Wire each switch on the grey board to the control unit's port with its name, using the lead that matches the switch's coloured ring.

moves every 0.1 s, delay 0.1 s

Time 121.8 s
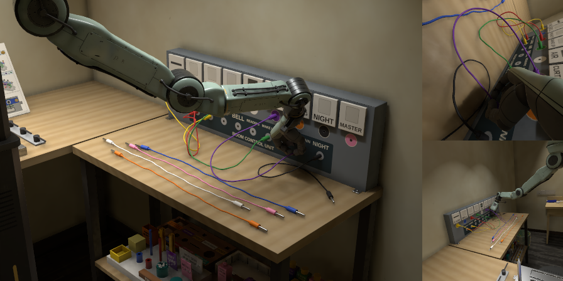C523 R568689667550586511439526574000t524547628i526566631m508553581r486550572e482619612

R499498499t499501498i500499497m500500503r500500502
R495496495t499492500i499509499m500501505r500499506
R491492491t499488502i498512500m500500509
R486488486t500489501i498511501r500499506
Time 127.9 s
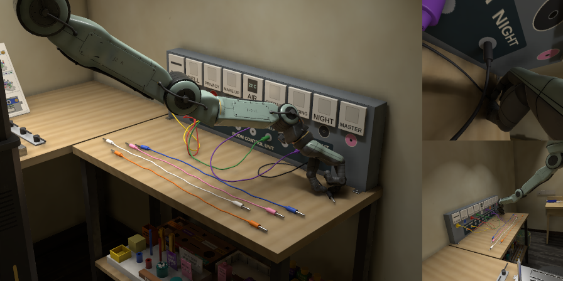C523 R587704627505590456599500511000t522545629i525566630m508552589r486549580e480621614

R498500499t501510495m500500496r500500496
R498496499m500500496r500500497
R498491498t501507497i501493496m500500496r500500497
R497487498t500504499i500495498m500500496r500501497
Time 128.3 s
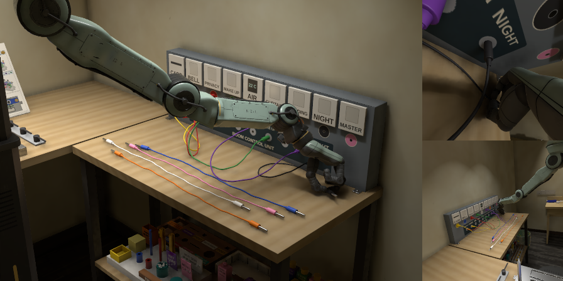C523 R587703627505590456599500511000t522547628i526565630m508553584r486549574e479623614

R496484496t500503499i500496499m500500496r500501497
R496484496m500500496r500501497
R497490497t501504498i501495497m500500497r500501497
Ri501495497m500501497r500501497
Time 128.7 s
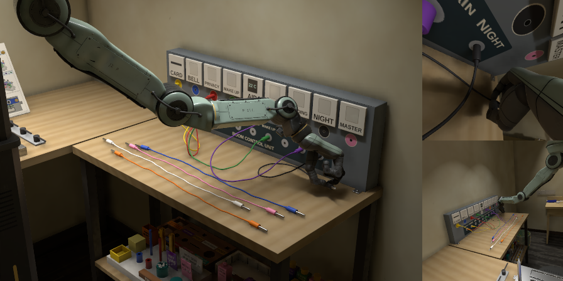C523 R585697625505590456599500511000t522546628i525565631m508553578r486550570e474628611

Rr500501498
Rr500501499
R499499500500499500500
R497494501501493501500
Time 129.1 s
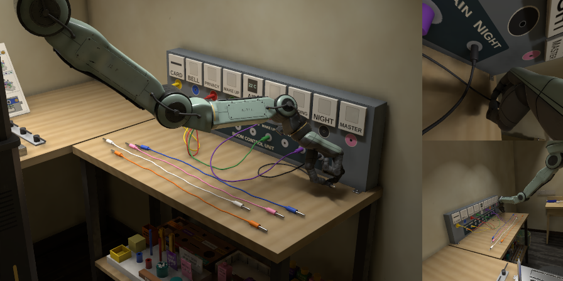C523 R585696625505590456599500511000t522546628i525565631m508554576r486551567e473629611

R494487502501487501500
R492481504501481501500
R490479505501477502500t501506498i501494497
R490479505501475503500t501507497i501493496
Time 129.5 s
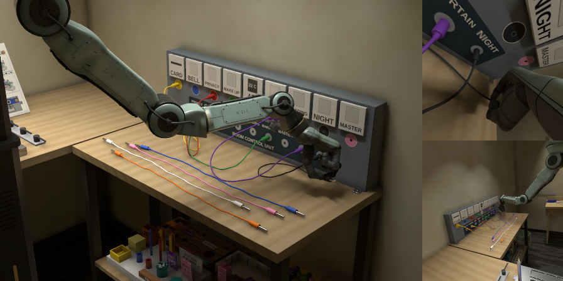C523 R582690627513590459594501533000t522546628i525565631m508554576r486551567e466637606

R490479506501473504500t502508496i502492495
R490481507501472504500t502509496i502491495
R491483507500472504500
R491485507500472504500
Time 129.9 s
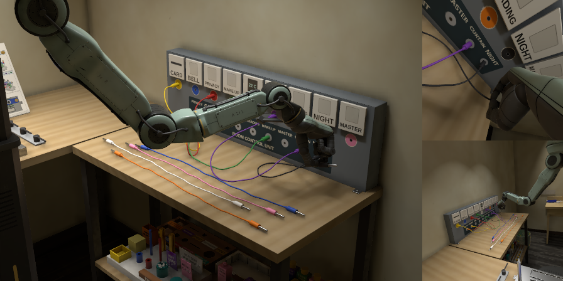C523 R578681630524591467573505568000t522547628i525565631m508554576r486551567e464640600

R492486508500472504500
R492488509500472504500t501505497i501494496m500500501r500500501
R492487509499472504500t500503499i500496498m500500503r500499503
R491485508499472504500m500499505r500499504
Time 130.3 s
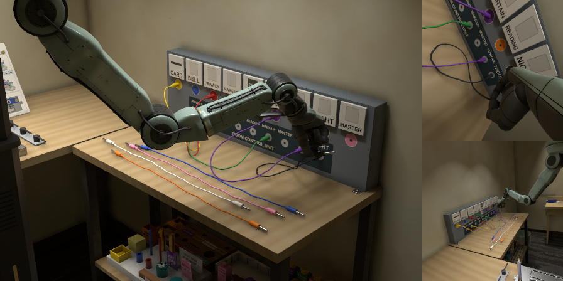C523 R575676633531592477543508590000t522547628i525565631m508554576r486551568e467638598

R491484508499472504500
R492484510498472503500m500499504r500499503
R495485511498472503500t501504498i501495497
R500491513498478503500m500500501
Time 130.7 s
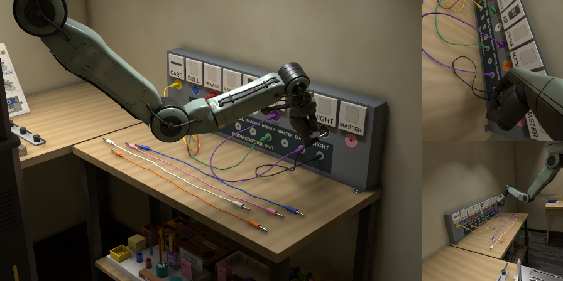C523 R571669638535593488501512599000t522547629i525565631m508552581r486550572e474632598

R507498514499488502500t501505498i501494497
R507502511499495501500t501506497m500501499r500500499
R505501506500498501500i501493496m500501498r500501498
R502501503t501507497m500501497r500501497
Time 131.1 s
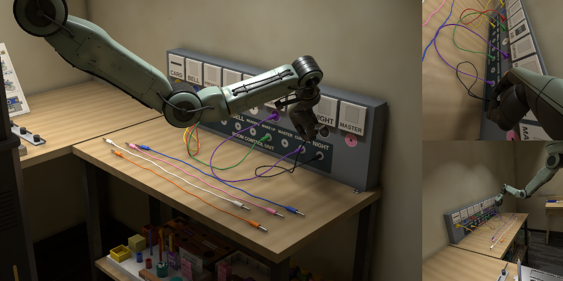C523 R573667643535594494479514597000t522547628i525565631m508553582r486550573e482624600

Rt501505498i501494497m500500497r500501497
Rt501504498i501495497m500500497r500501497
Rm500500497
Rm500501498
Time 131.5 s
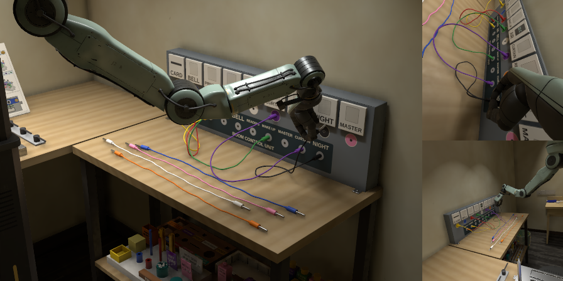C523 R574668644534594495478513597000t522547629i525565631m508553578r486551569e483622601

R501504501496496499500
R502511504490490499500
R502514506487488499500r500500499
R503514507488488499500t501506497i501494496
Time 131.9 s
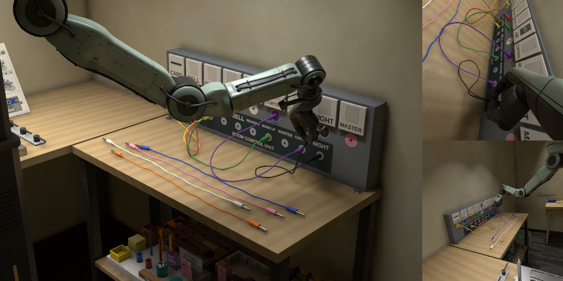C523 R574670645535593491471520594000t522547628i525565631m508554576r486551568e484619603

R504510506492491499500t501507497i501493496
R505503505496496499500i502492495
R505500505t502508496i502491495
R505499505t501505498i501494497m500500499
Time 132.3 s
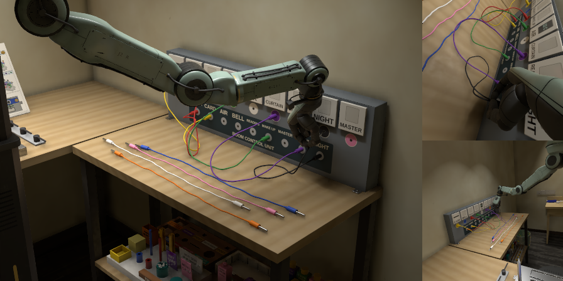C523 R576674647538591483460532586000t522547628i525565631m508554576r486551567e488612608

R503500504t501504498i501495497
hold
hold
hold
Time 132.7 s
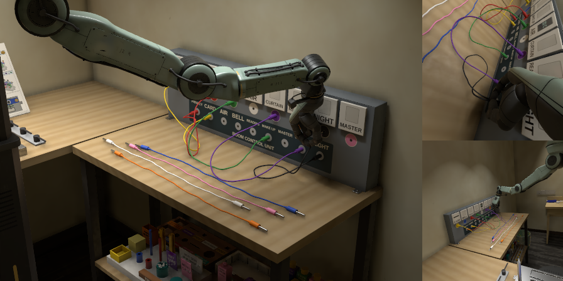C523 R577674649538591483460533586000t522547629i526565631m508554575r486551567e490609609

R500491499502499497500t501505497i501494496m500500501
R499483499504498493500t501507497i501492496
R499482499506498491500t501508496i501491495
R501489502507497489500t501509496
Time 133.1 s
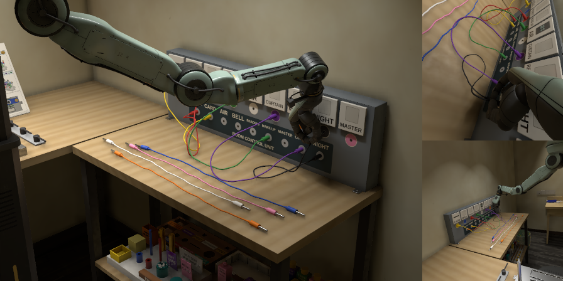C523 R577671648543589487461532586000t522547628i526565632m508554576r486551567e487615608

R503497504508496488500m500500501r500500501
R504501505509496487500i501490493m500499502r500500502
R506500506509496487500t502509496i501489493
R505500506507497489500i502488492m500499502r500499502
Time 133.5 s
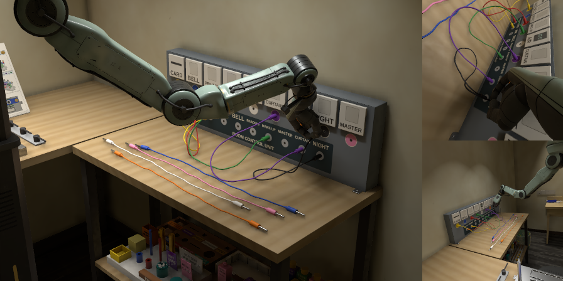C523 R579668649558581499461528588000t521548628i525566632m508554577r486551568e479625604

R506499507506498491500t503510496
R508499509505498492500t503511496i503488492
R509498510505498492500i503487492
R510498511505498493500t503512496
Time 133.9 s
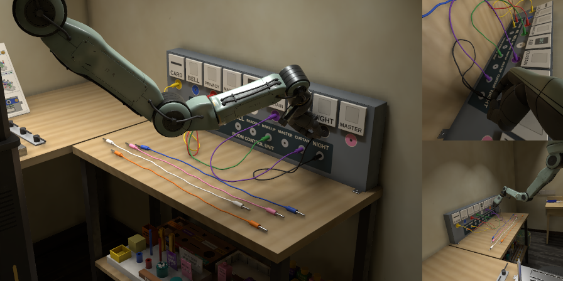C523 R580668650568573508462526589000t521547626i526565632m508553579r486550570e474631601

R509501510504498494500t502513495i500487491m500501499r500501499
R507499508
Rt503514495i502486490
R505499507501500499500
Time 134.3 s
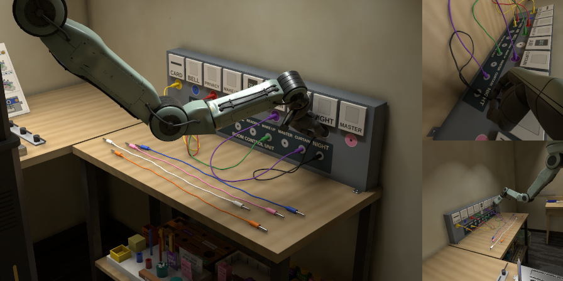C523 R582668652573567513462524589000t522547626i527565632m508554578r486551569e473633600

Rt503515494i501485489m500500499r500500499
hold
R504499506m500500499
R501498503t503508497i501492493m500499502r500499502
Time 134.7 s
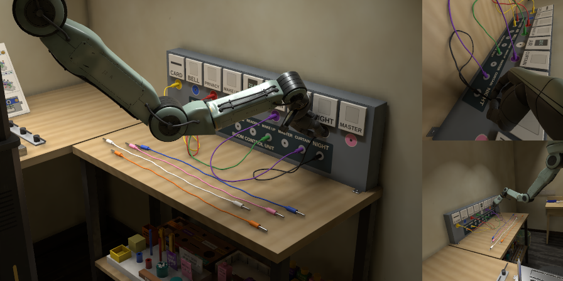C523 R582668652574566514462524589000t521547626i526565632m508554577r486551569e472633600

R497497500t502496501i499504497m500500507r500499506
R493494496t501488504i498512499m499501509r500499506
R489489492500501500500t502486505i498513499m500500507r500499507
R485485483500506501500t501490502m500500503r500499506
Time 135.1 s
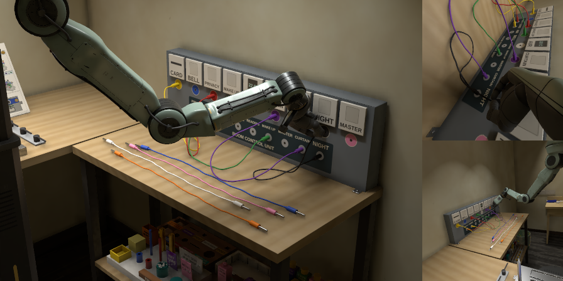C523 R581667652574566514462524589000t522543627i525570630m508554584r486550574e471635599

R485485476500511503500t500497499i499503500m500500502r500499504
R487490471500519506500m500499503
R488495469501525508500i500499500
R487497470501527508500
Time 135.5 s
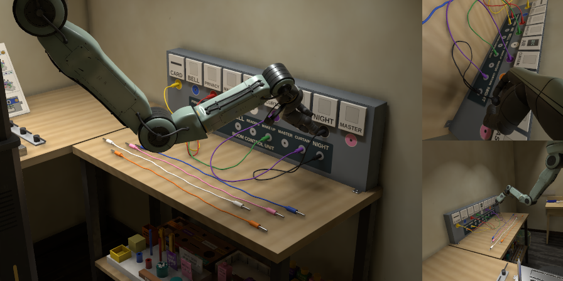C523 R574661639571570498481522596012t522534629i523579630m508553589r486549579e463642596

R486498470502527508500
R487500469503527508500
R488504468503527508500
R488511468504528507500
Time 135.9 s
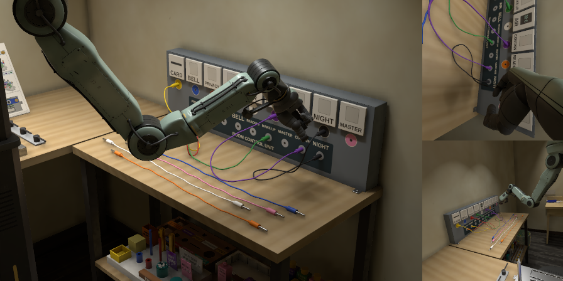C523 R568660627559578478514518597012t522534628i523578630m508552589r486549579e459645594

R488521468504527506500
R488532470504525506500
R489541473505523505500
R491544476504520503500
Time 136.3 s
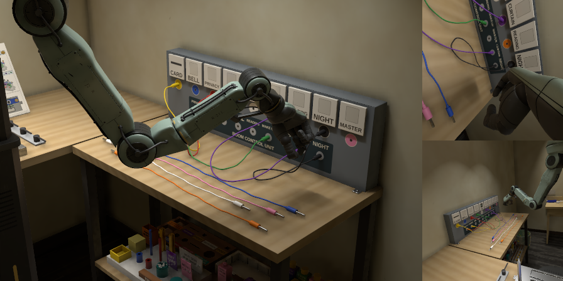C523 R562670612538585463550515586012t522534628i523578630m508552589r486549579e452649592

R493539480503516502500
R494529487503511502500
R496519492502507501500
R498510496501504500500
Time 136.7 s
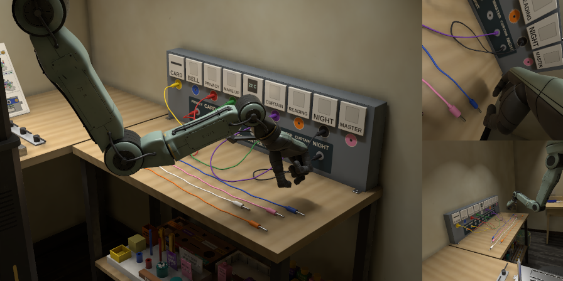C523 R558687603524589461570512570012t522534628i523578630m508552589r486549579e444653589

R499504498
hold
hold
hold
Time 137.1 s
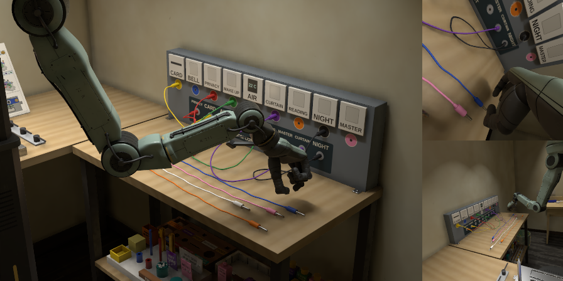C523 R557689602523589461571512569012t522534628i523578630m508552589r486549579e443653589

R500505500
R500512501
R500518501500499500500
R500522500500498500500
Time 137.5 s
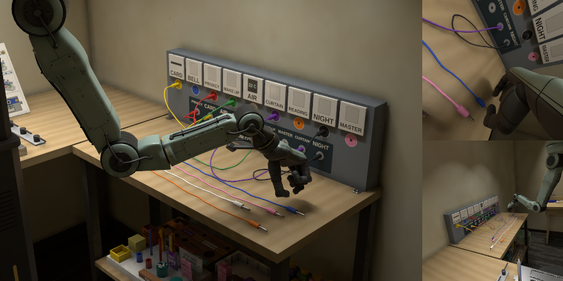C523 R557694602523589461571512569012t522534628i523578630m508552589r486549579e442654589

R500521500
R500516500
R499511500
R500507501
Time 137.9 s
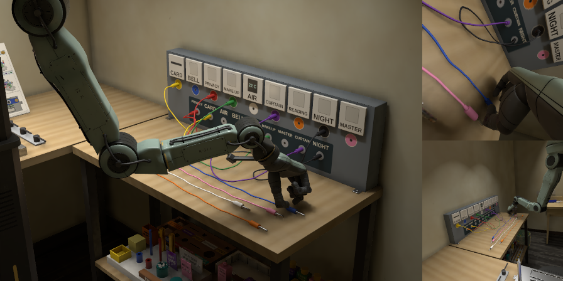C523 R557702602523589461570512570012t522534628i523578630m508552589r486549579e441654589

R502503503501500499500
R505501505503500497500
R505502505505500495500
R504502504506500493500
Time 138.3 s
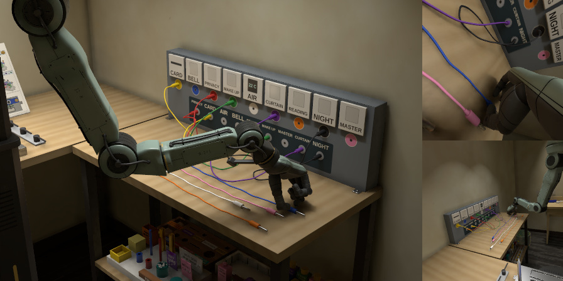C523 R559703604527590465571506570012t522534628i523578630m508552589r486549579e441654588

R502501502505500495500
hold
hold
hold
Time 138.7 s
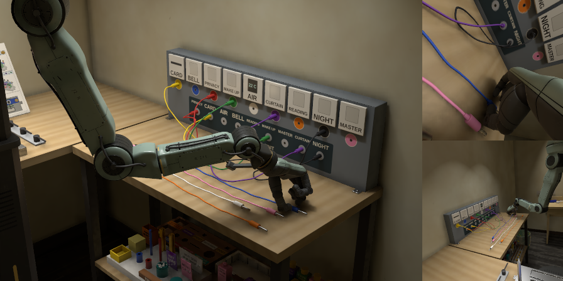C523 R560703604531590469571500571012t522534628i523578630m508552589r486549579e439655588

hold
R496500503500499500500i500497500
R491500505500498500500t501504499i501496499m500500499
R491502504t501505499i501496499m500500497r500500498
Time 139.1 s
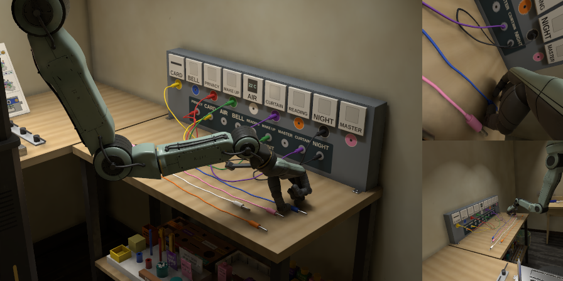C523 R559703605531590469570500571011t522534628i523576630m508552589r486549579e438655588

R494504502500499500500t501505498i501496498m500500496r500500496
Rt500500501i500501501m500500502r500500501
Rt500501500i500498500m500500502r500500501
Rt501506498i501493498m500500498r500500499
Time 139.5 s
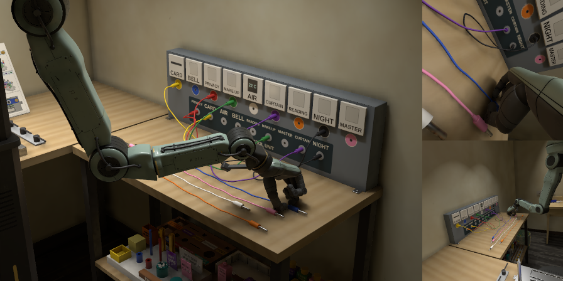C523 R556704606532590469569500572005t523539628i524573629m508552588r487549578e436656588

R500501500t500499501i499503502m500500501r500500501
hold
Ri498507503
Ri499505502
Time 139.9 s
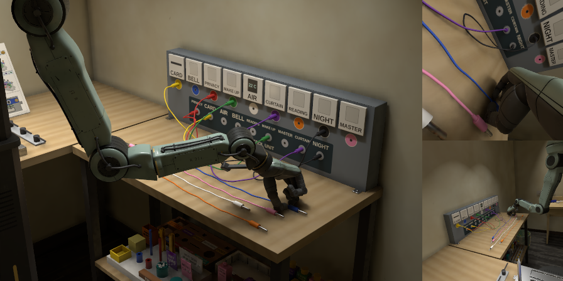C523 R556704606532590470569500572005t523539628i524573630m508552589r487549579e436656588

Ri499504502
Ri499504502
hold
Rt500502500i500502501
Rt500505500i501496501
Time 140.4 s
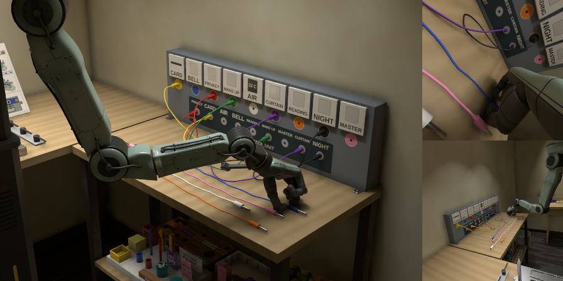C523 R556704606532590470569500572007t523538629i524576630m508552590r486549579e436656588

hold
Ri500495500
Rt500502500i500495500
Rt499502500i500495500
